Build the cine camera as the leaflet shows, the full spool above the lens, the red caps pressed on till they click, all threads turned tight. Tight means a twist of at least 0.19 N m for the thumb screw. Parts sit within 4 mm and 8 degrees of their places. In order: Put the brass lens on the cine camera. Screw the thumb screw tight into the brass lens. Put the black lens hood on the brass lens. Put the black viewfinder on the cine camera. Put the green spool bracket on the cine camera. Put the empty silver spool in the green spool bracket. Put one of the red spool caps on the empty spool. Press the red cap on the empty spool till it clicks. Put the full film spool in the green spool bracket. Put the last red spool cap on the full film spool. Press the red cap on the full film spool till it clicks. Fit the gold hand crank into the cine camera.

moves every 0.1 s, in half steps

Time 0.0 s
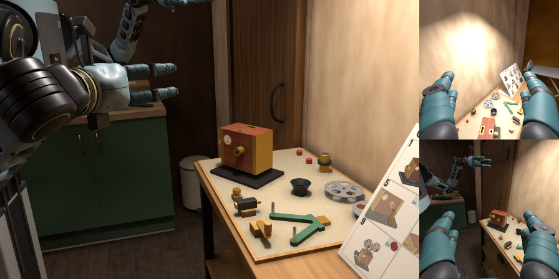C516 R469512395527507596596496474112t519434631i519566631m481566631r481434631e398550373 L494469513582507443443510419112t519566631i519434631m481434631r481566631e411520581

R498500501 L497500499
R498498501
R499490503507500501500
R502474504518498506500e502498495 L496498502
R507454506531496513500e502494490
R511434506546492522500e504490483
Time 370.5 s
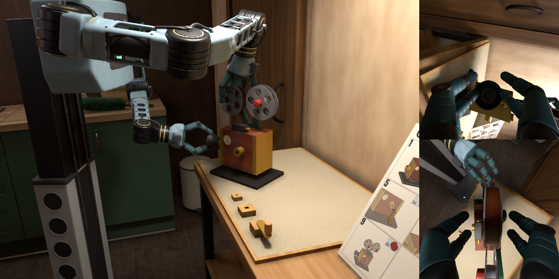C516 R519544513482596519570499571066t519459631i519541631m481541631r481460631e489504438 L496583537598520507518403518037t519527631i519473631m481474631r481527631e426547604

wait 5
Lm500499500r500499500
hold
hold
Rt500512500i500488500m500488500r500512500
hold
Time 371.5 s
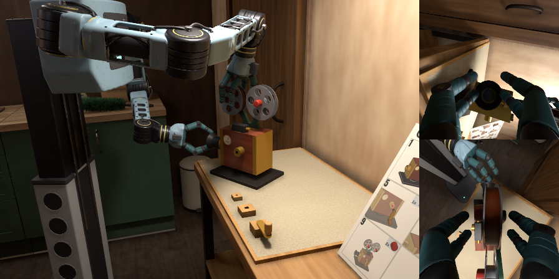C516 R519544513482596519570499571063t519461631i519539631m481540631r481461631e488504438 L496583537598520507518403518037t519527631i519473631m481474631r481527631e426547604

Rt500512500i500488500m500488500r500512500
Rt500512500i500488500m500488500r500512500
Rt500499500i500500499m500488500r500512500
Rm500488500r500512500 Lr500498500
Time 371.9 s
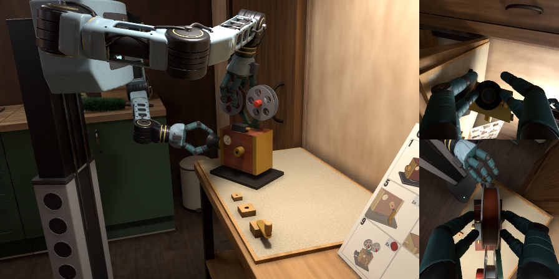C516 R519544513482596519570499571045t519471632i519532632m481525631r481476631e488504438 L496583537598520507518403518037t519527631i519473631m481473631r481527631e426547604

R499500498t500504499i500494499m500497499r500503499
Rt500516496i500480495m500486494r500513494
Rt500526492i500465487m500474486r500526486
Rt500532487i500454478m500464478r500535478
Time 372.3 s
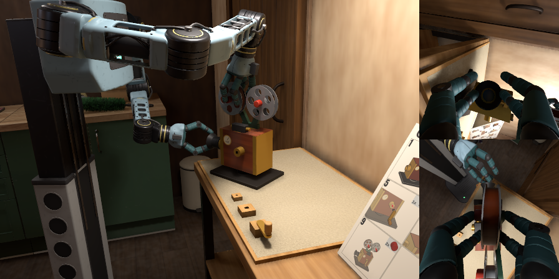C516 R519544513482596519570499571043t519472631i519531631m481516629r481485628e488504439 L496583537598520507518403518037t519527631i519473631m481473631r481526631e426547604

Ri500454477m500468481r500530482 Lr500499500
hold
hold
R498498496
hold
hold
hold
hold
hold
Rr500528483
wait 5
Ri500455476
hold
Lm500500501
Rm500469482
hold
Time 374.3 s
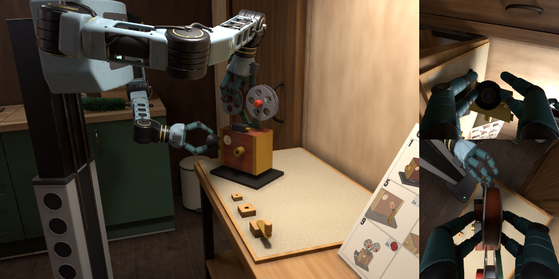C516 R520544513482596519570499571041t519473630i519529631m481515629r481487628e488504438 L496583537598520507518403518037t519527631i519473631m481473632r481526631e426547604

Rr500528484
hold
hold
hold
Lm500500499
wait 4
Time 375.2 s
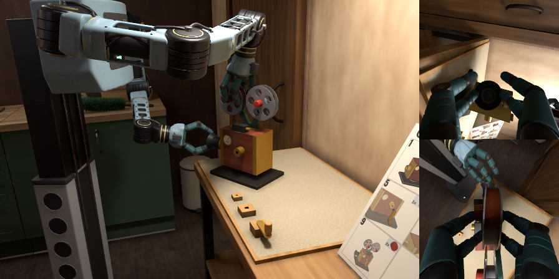C516 R520544513482596519570499571041t519473630i519529631m481515629r481487628e488504438 L496583537598520507518403518037t519527631i519473631m481473631r481526631e426547604

hold
hold
Lr500500499
hold
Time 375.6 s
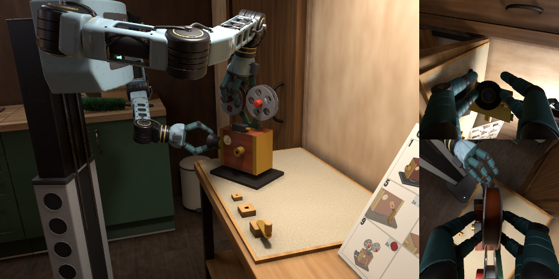C516 R520544513482596519570499571041t519473630i519529631m481515629r481487628e488504438 L496583537598520507518403518037t519527631i519473631m481473631r481527631e426547604

hold
Lr500499500
hold
Lm500500501
Lr500499501
hold
Ri500455475
hold
R499498498m500470483
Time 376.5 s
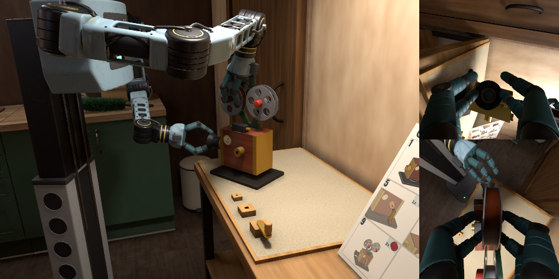C516 R520544513482596519570499571041t519473630i519529631m481515629r481487628e488504438 L496583537598520507518403518037t519527631i519473631m481473632r481527631e426547604

R500498500i500455476
R501498502498500501500
R503498501496500502500
R503498501497500503500
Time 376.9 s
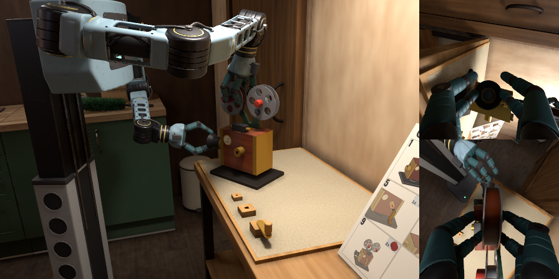C516 R520544513481597518570500571041t519473630i519529631m481515629r481487628e489503440 L496583537598520507518403518037t519527631i519473631m481473632r481527631e426547604

R503498501497500503500r500527485 Lm500500499
hold
R500498500i500455475
Lr500499499
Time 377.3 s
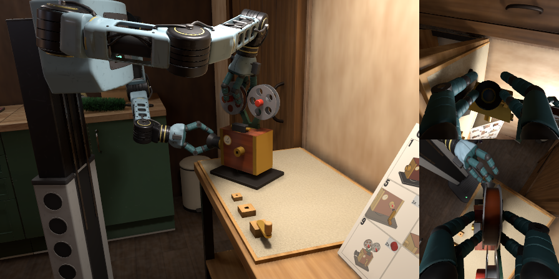C516 R520544513480596517570502571041t519473630i519529631m481515629r481487628e489503441 L496583537598520507518403518037t519527631i519473631m481473631r481527631e426547603

hold
hold
hold
hold
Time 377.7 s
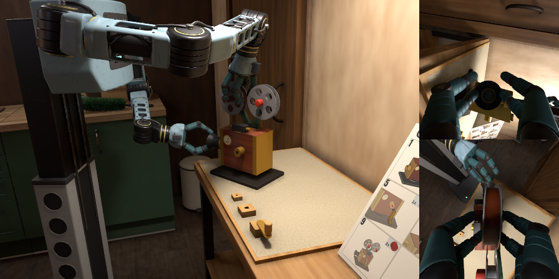C516 R520544513480596517570502571041t519473630i519529631m481515629r481487628e489503441 L496583537598520507518403518037t519527631i519473631m481473631r481527631e426547603

hold
Lm500501501
Lr500499500
hold
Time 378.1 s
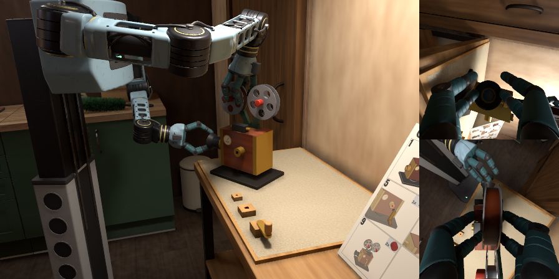C516 R520544513480596517570502571041t519473630i519529631m481515629r481487628e489503441 L496583537598520507518403518037t519527631i519473631m481474631r481527631e426547603

hold
hold
R497498497t500519494i500470488m500481491r500517492 Lr500499501
R495500493503500497500t500503499i500495499m500497499r500503499
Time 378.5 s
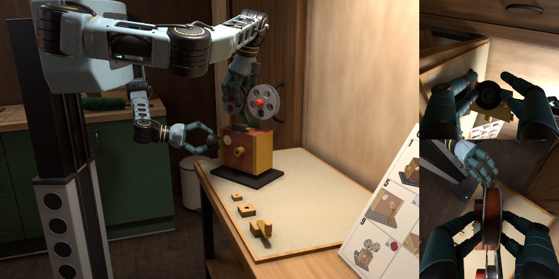C516 R520544513480596517570502571041t519472630i519530631m481516629r481486628e489503441 L496583537598520507518403518037t519527631i519473631m481474631r481527631e426547604

R492500492505500496500t500498500i500502500m500502500r500498500
R492500492505500496500t500496500i500504500m500504500r500496500 Lr500499500
R492498492503500497500t500493500i500507500m500512501r500488501 L494498502
R496498495t500482500i500517500m500527501r500472502 L488498507
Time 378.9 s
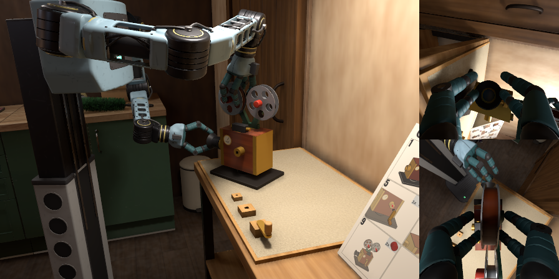C516 R520544513482597519570499571052t519467630i519535631m481523630r481480629e489504439 L496583537598520507518403518037t519527631i519473631m481474632r481527632e426547604

Rt500486500i500513500m500523501r500476502 L478500520m500500499
Rt500493501i500506500m500516501 L469500528
Rr500492500 L461500536
L459498537r500501500
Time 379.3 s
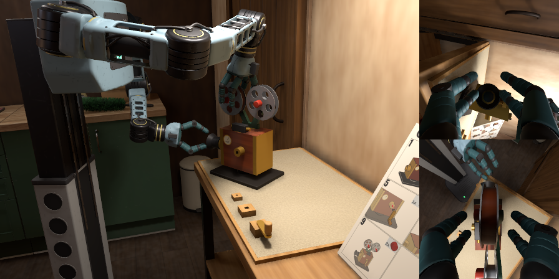C516 R520544512482597519570499571072t519456631i519544631m481542631r481459631e488504438 L491583542598520507519403518037t519527631i519473631m481474631r481526631e425544607

L466498532502498499500
L475500524
L484500513
hold
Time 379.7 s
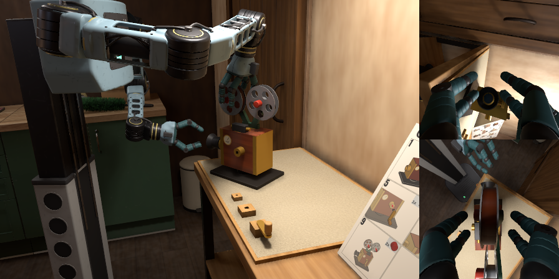C516 R520544512482597519570499571071t519457631i519543631m481543631r481458631e488504438 L488583546598520507518403518037t519527631i519473631m481474631r481527631e423542610

R498490496 L496498500500500500500
R501476493 L497498499
R506456489
R509438485
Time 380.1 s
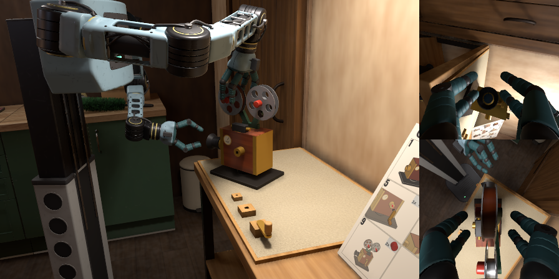C516 R520540512482597519570499571071t519457631i519543631m481543631r481458631e489502438 L488583546598520507518403518037t519527631i519473631m481474631r481527631e423541611

R511426485
R511422485
R509434485
R506450489
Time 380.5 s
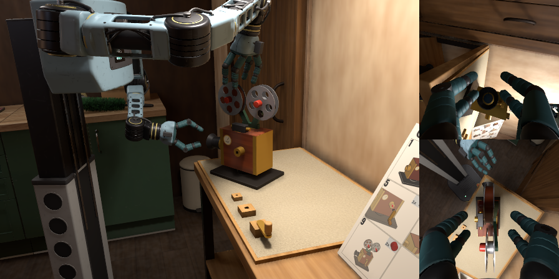C516 R523528509482597519570498571071t519457631i519543631m481543631r481458631e490497439 L488583546598520507518403518037t519527631i519473631m481474631r481527631e423541611

R501470493
hold
hold
hold
hold
